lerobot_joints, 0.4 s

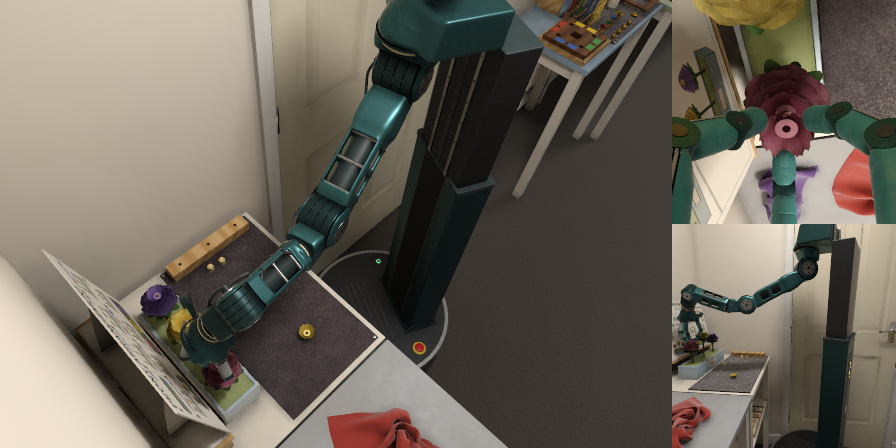R joints -38 53 56 -31 -83 -131, 580 325 203, -1 0 -100, -97 25 1, 31, tips 0 -22 151, 21 12 152, -22 12 152. Torso joints 732. Base. Camera 535 765 1249, -23 -53 -81, -94 34 5
{"j1.pos": -38.3, "j2.pos": 53.0, "j3.pos": 55.9, "j4.pos": -30.8, "j5.pos": -83.4, "j6.pos": -130.6, "grip.pos": 21, "thumb_x.pos": 0.0, "thumb_y.pos": -22.5, "thumb_z.pos": 151.2, "index_x.pos": 20.9, "index_y.pos": 12.1, "index_z.pos": 151.9, "middle_x.pos": -21.5, "middle_y.pos": 12.4, "middle_z.pos": 152.0, "t1.pos": 732.0, "forward.pos": 0.0, "left.pos": 0.0, "turn_left.pos": 0.0}

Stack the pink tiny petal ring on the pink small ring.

{"j1.pos": -38.3, "j2.pos": 52.1, "j3.pos": 55.2, "j4.pos": -30.9, "j5.pos": -82.0, "j6.pos": -129.8, "grip.pos": 11, "thumb_x.pos": 0.0, "thumb_y.pos": -16.7, "thumb_z.pos": 148.8, "index_x.pos": 12.0, "index_y.pos": 9.1, "index_z.pos": 148.2, "middle_x.pos": -12.8, "middle_y.pos": 8.8, "middle_z.pos": 148.8, "t1.pos": 732.0, "forward.pos": 0.0, "left.pos": 0.0, "turn_left.pos": 0.0}
